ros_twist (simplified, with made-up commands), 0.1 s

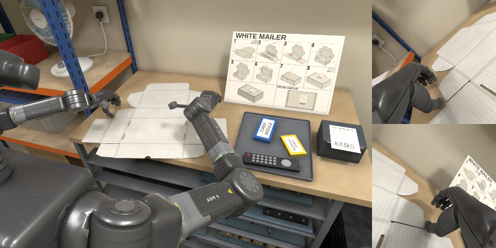R 717 -178 877, 49 0 -87, 87 1 49, 43, tips 15 20 124, 21 78 125, 4 78 125, -12 79 122, -28 81 109. L 615 219 875, 34 1 -94, -94 -1 -34, 45, tips 14 -18 124, 21 -78 125, 4 -78 125, -12 -79 122, -27 -81 109. Base. Camera -97 -415 1470, 72 31 -62, 34 -94 -7

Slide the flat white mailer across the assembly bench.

right_twist: {linear: {x: -0.085, y: -0.014, z: -0.006}, angular: {x: 0.00, y: 0.12, z: 0.00}}
right_gripper: {position: 0.048}
right_thumb: {thumb_x: 0.000, thumb_y: 0.000, thumb_z: 0.000}
right_index: {index_x: 0.000, index_y: 0.000, index_z: 0.000}
right_middle: {middle_x: 0.000, middle_y: 0.000, middle_z: 0.000}
right_ring: {ring_x: 0.000, ring_y: 0.000, ring_z: 0.000}
right_little: {little_x: 0.000, little_y: 0.000, little_z: 0.000}
left_twist: {linear: {x: -0.022, y: -0.006, z: 0.000}, angular: {x: 0.00, y: 0.00, z: 0.00}}
left_gripper: {position: 0.048}
left_thumb: {thumb_x: 0.000, thumb_y: 0.000, thumb_z: 0.000}
left_index: {index_x: 0.000, index_y: 0.000, index_z: 0.000}
left_middle: {middle_x: 0.000, middle_y: 0.000, middle_z: 0.000}
left_ring: {ring_x: 0.000, ring_y: 0.000, ring_z: 0.000}
left_little: {little_x: 0.000, little_y: 0.000, little_z: 0.000}
cmd_vel: {linear: {x: 0.000, y: 0.000}, angular: {z: 0.00}}
